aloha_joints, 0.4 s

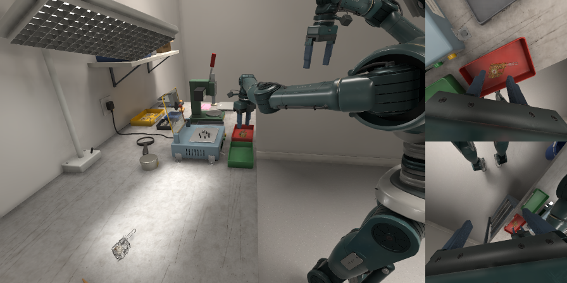R joints 124 13 -88 94 -56 97 -96, 352 12 365, 0 0 -100, 0 100 0, 110. L joints 75 8 -71 44 -114 88 37, 624 106 68, 6 1 -100, 7 -100 -1, 45. Torso joints 480. Camera -116 803 476, 74 -51 -44, -58 -81 -3
[1.310, 0.138, -1.242, 0.763, -1.998, 1.538, 0.652, 0.41, 2.161, 0.231, -1.528, 1.646, -0.981, 1.692, -1.677, 1.00, 0.480]

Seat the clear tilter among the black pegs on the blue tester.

[1.228, 0.461, -1.229, 1.268, -1.997, 1.589, 0.809, 0.48, 2.161, 0.231, -1.528, 1.647, -0.980, 1.692, -1.677, 1.00, 0.480]
